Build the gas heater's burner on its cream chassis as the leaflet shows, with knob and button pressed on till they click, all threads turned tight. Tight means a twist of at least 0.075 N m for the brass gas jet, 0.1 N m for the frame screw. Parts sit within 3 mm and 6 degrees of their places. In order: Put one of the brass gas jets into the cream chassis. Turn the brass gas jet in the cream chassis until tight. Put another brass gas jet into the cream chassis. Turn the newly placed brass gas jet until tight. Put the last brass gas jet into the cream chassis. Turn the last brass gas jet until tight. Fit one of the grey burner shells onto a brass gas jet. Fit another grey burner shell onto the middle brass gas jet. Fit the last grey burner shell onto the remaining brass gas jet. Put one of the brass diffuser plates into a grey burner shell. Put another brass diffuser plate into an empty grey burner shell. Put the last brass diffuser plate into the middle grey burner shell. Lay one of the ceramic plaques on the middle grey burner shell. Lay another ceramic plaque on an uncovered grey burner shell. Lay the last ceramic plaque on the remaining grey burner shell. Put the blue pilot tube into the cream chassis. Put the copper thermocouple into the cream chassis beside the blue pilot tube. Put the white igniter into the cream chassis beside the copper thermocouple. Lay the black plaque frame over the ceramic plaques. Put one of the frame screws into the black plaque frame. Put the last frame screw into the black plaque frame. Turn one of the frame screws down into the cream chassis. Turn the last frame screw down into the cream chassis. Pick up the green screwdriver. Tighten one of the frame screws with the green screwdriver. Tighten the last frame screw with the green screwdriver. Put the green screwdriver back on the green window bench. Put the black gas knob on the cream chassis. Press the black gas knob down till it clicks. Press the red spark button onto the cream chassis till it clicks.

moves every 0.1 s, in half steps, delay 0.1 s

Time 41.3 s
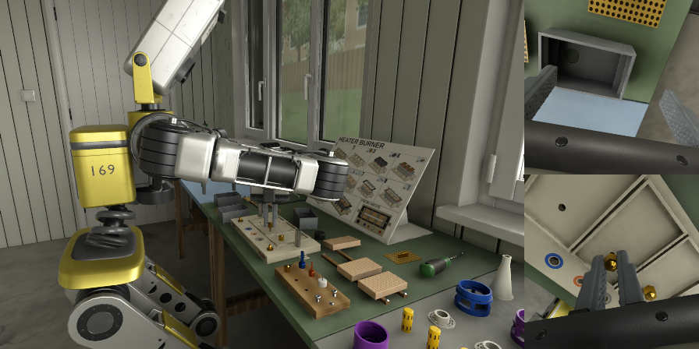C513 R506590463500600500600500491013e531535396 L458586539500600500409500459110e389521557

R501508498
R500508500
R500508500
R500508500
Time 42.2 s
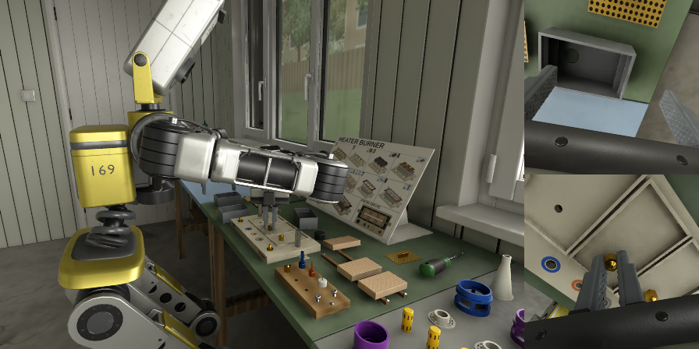C513 R506592463500600500599500488013e531536396 L458586539500600500409500459110e389521557

R500502500500614500500
R500502500500616500500
R500502500500616500500
R500502500500616500500
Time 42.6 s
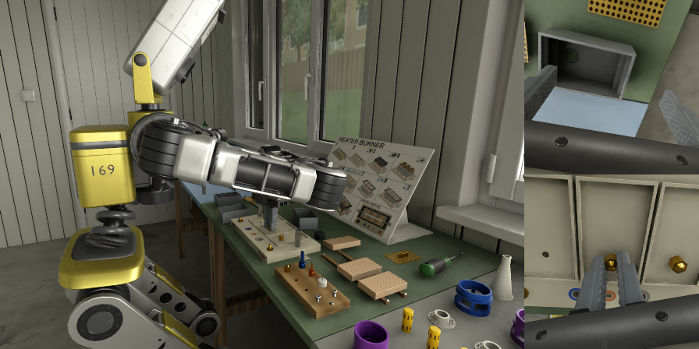C513 R506592463500600500558500419013e530540395 L458586539500600500409500459110e389521557

R500502500500616500500
R500502500500616500500
R501502498500616500500
R501502498500616500500
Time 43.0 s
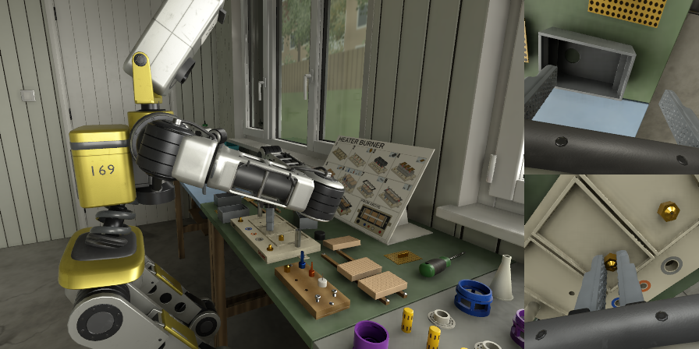C513 R506592463500600500477500403013e528545395 L458586539500600500409500459110e389521557

R501502498500616500500e493518502
R500502500498616499500e502498501
R501502498498616499500
R499502497500616500500e496508500
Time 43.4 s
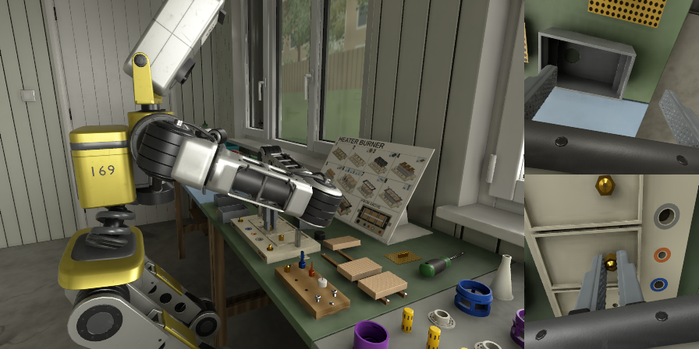C513 R506592463500600500407500463013e527548395 L458586539500600500409500459110e389521556

R499502497500616500500e500498500
R498502499500614500500
R498502499500614500500e499500502
R498502499500616500500e502494501
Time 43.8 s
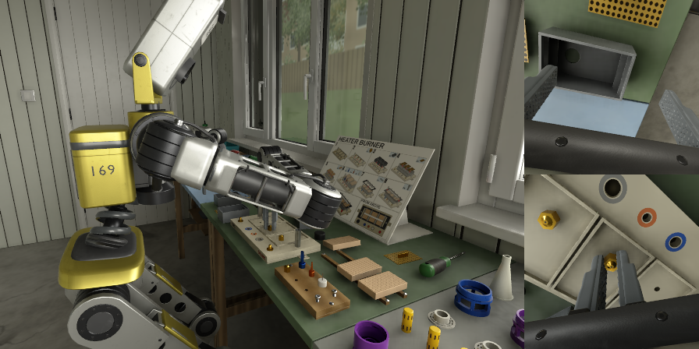C513 R506592463500600500410500544013e527548395 L458586539500600500409500459110e389521557

R498502499500616500500
R498502499499616502500e500500500
R498502499499616502500e502498501
R498502499500616500500e500502500
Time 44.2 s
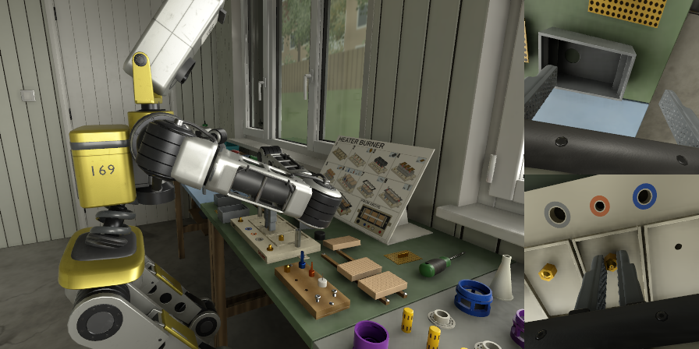C513 R506592463500600500465500594013e527548395 L458586539500600500409500459110e389521557

R498502499500616500500e500498500
R498502499500614500500
R498502499500614500500
R500502500500608500500e491522501
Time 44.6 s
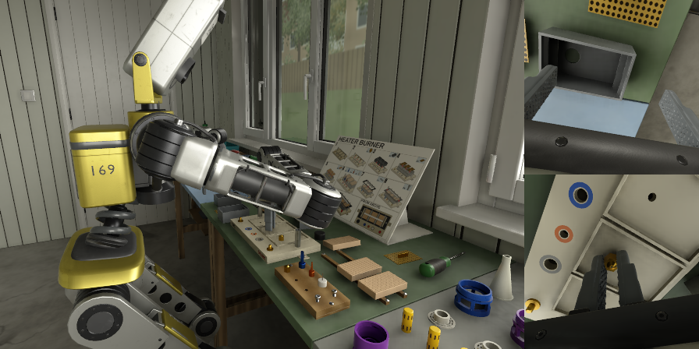C513 R506592463500600500546500589013e527548395 L458586539500600500409500459110e389521557

R500502500500570500500
hold
R500502500500504500500
hold
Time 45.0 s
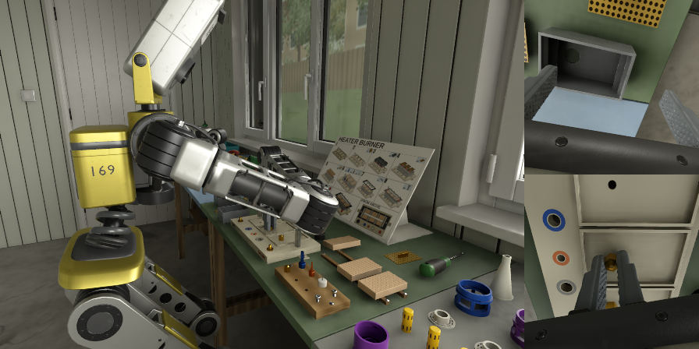C513 R506592463500600500578500562013e526551395 L458586539500600500409500459110e389521557

R500502500500500500510
R500502500500498500509
hold
hold
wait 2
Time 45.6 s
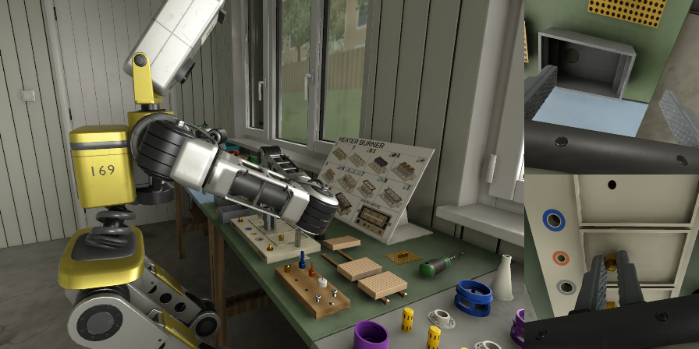C513 R506592463500600500578500562013e526551395 L458586539500600500409500459110e389521557

R500500500500492500500
R500498500500452500500
R500498500500408500500
R500500500500386500500
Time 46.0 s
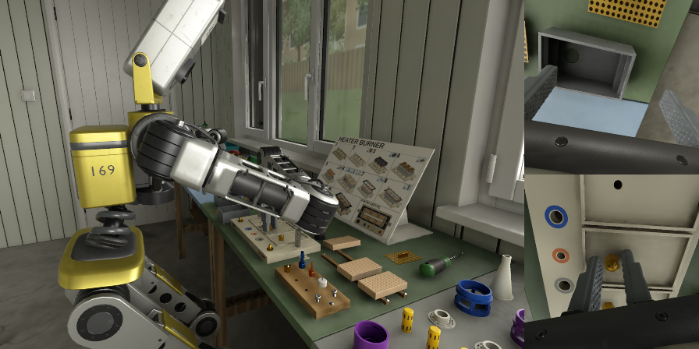C513 R506593463500600500569500573022e526551395 L458586539500600500409500459110e389521556

R500500500499382502500
R500500500500380500500e511470500
R500500500500380500500
R500500500500382500500
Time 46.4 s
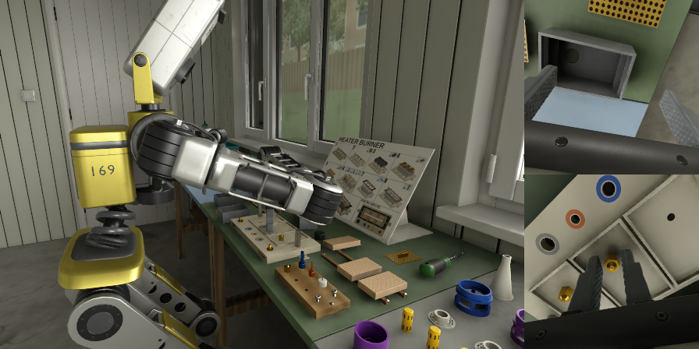C513 R506593463500600500490500600022e528545395 L458586539500600500409500459110e389521556

R500500500499382502500
R500500500499382502500
R500498500500380500500
R500500500500380500500
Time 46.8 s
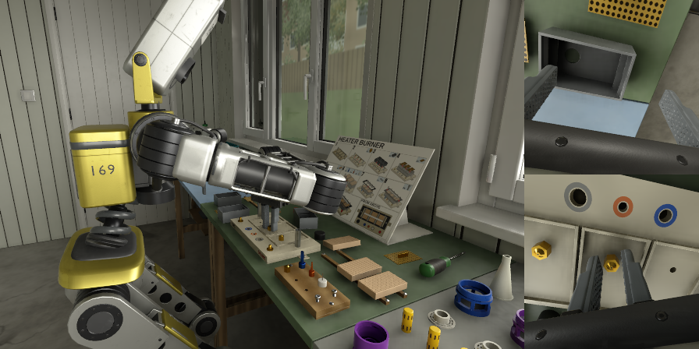C513 R506592463500600500418500557022e529541395 L458586539500600500409500459110e389521557

R500500500500382500500e506478500
R500500500500382500500
R500498500500380500500
R500500500500380500500
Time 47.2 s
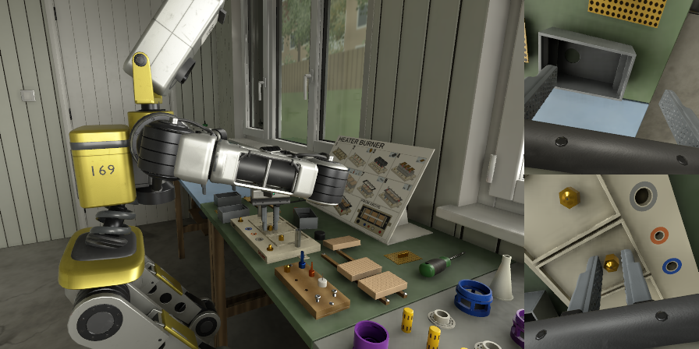C513 R506592463500600500404500473022e531537395 L458586539500600500409500459110e389521557

R500500500500382500500
R500500500500382500500e504480501
R500500500500382500500
R500500500500382500500
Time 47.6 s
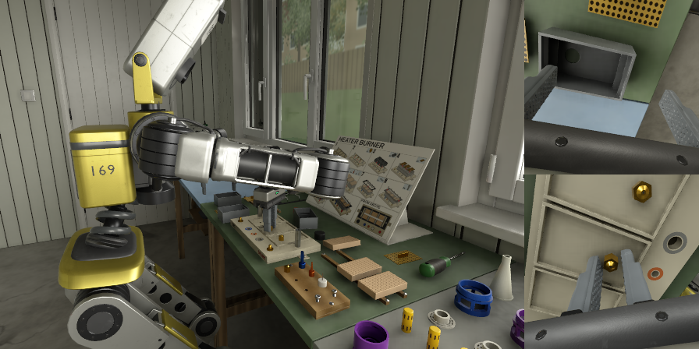C513 R506592463500600500458500409022e531533396 L458586539500600500409500459110e389521557

R500500500499380502500
R500500500500380500500
R500500500500382500500
R500498500500382500500e502484501
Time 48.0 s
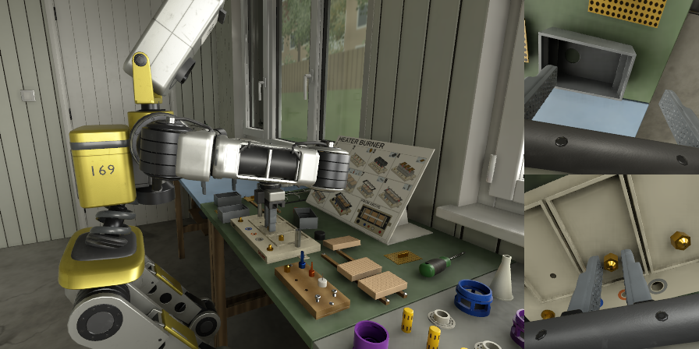C513 R506592463500600500543500410022e532531396 L458586539500600500409500459110e389521557

R499498502500388500500
R500500500500430500500
R500502500500474500500
hold
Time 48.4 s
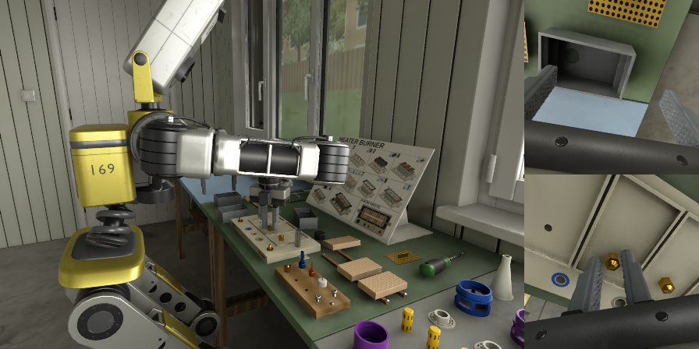C513 R506592463500600500592500462022e532528397 L458586539500600500409500459110e389520557

hold
R500500500500500500488
hold
hold
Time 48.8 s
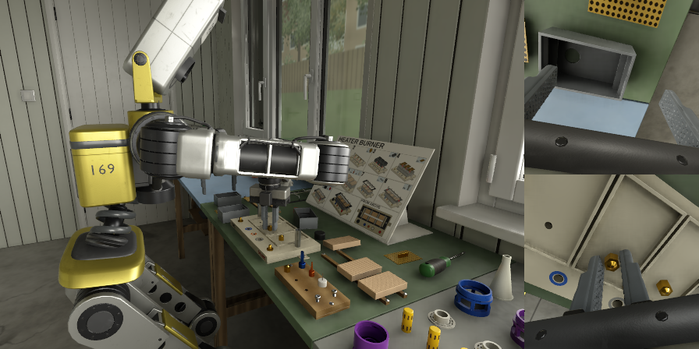C513 R506592463500600500593500464013e532528397 L458586539500600500409500459110e389520557

hold
R500500500499508502496
R500500500500548500500
R500500500500592500500
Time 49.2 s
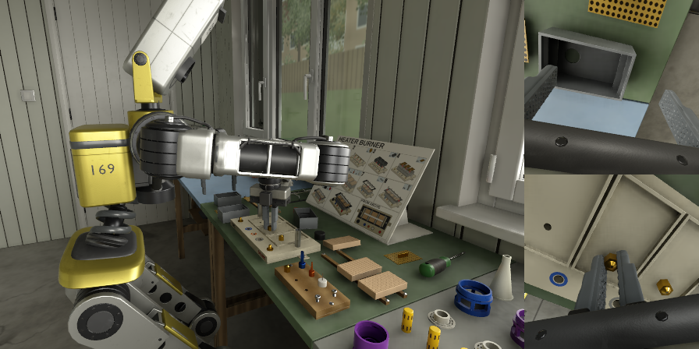C513 R506592463500600500591500458013e532528396 L458586539500600500409500459110e389520557

R500500500500614500500e500506500
R500500500500618500500
R500500500500618500500
R500500500500618500500
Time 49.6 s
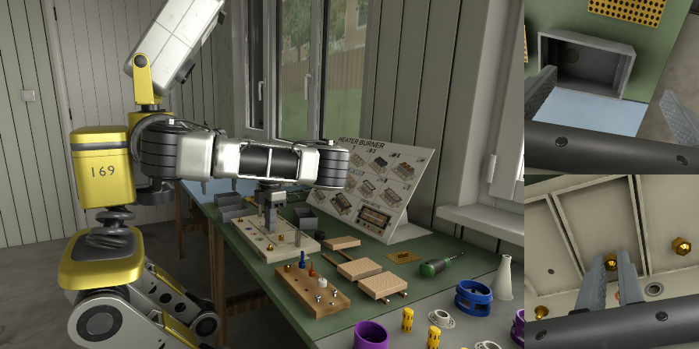C513 R506592463500600500531500405013e532530396 L458586539500600500409500459110e389521556

R500500500500620500500
R500500500500620500500
R500500500500618500500
R500500500500618500500e497508501
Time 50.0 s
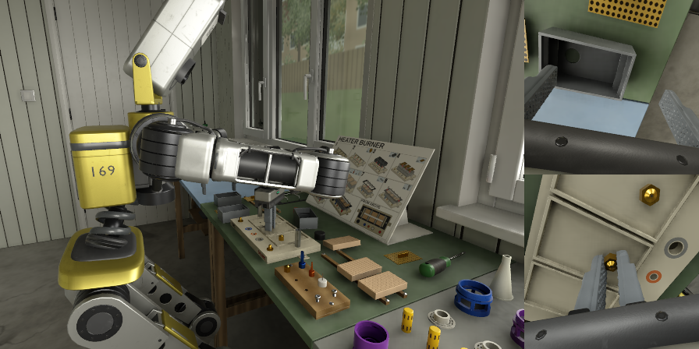C513 R506592463500600500447500415013e531534396 L458586539500600500409500459110e389521556

R500500500500618500500
R500500500500618500500
R500500500500618500500
R500500500500618500500
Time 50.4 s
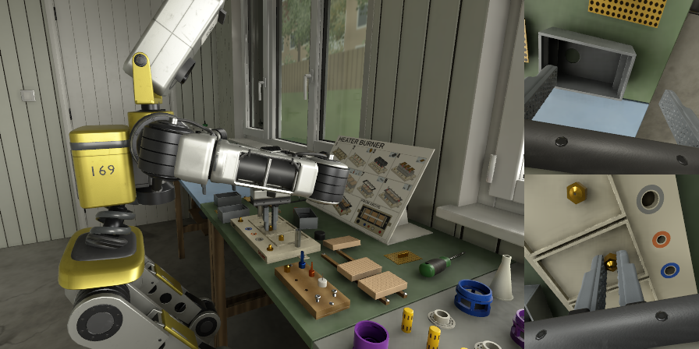C513 R506592463500600500401500485013e531537395 L458586539500600500409500459110e389521556

R498500499500620500500
R498500499500620500500e496514500
R498500499500618500500
R498500499500618500500
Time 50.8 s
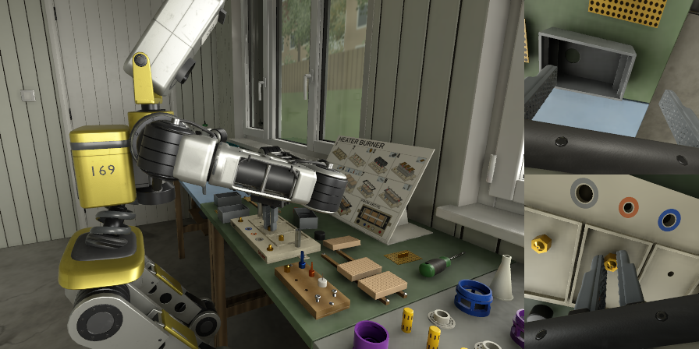C513 R506592463500600500425500566013e530541395 L458586539500600500409500459110e389521557

R498500499499618502500
R498500499499618502500
R498500499500618500500
R498500499500618500500e493518502
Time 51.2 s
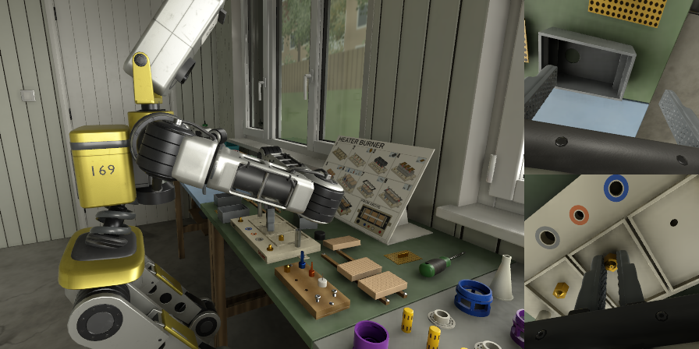C513 R506593463500600500502500600013e528546395 L458586539500600500409500459110e389521557

R498500499500618500500
R498500499500610500500
R498500499500570500500
R498500499500526500500
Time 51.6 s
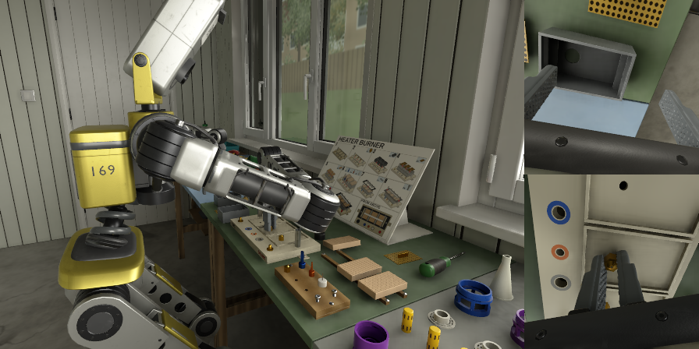C513 R506593463500600500574500567013e526550395 L458586539500600500409500459110e389521557

hold
hold
R500500500499500502510
R500500500499500502509
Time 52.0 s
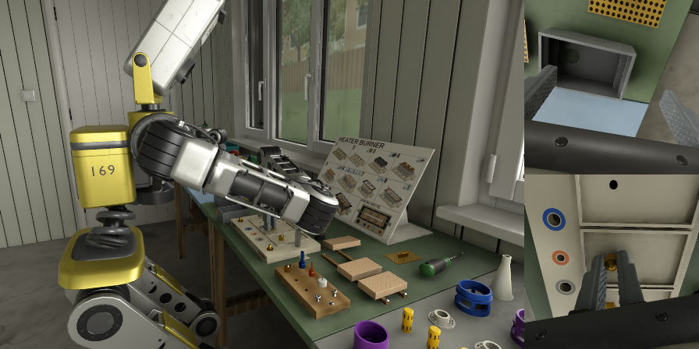C513 R506593463500600500577500563016e526551395 L458586539500600500409500459110e389521557

R500500500500490500500
R500500500500450500500
R500500500500408500500
R500500500500386500500e513470499
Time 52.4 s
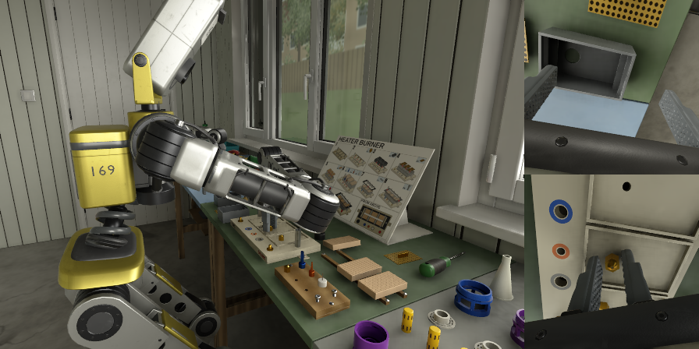C513 R506593463500600500560500580022e526551395 L458586539500600500409500459110e389521556

R500500500500382500500
R500498500500382500500
R500500500500382500500
R500500500500380500500
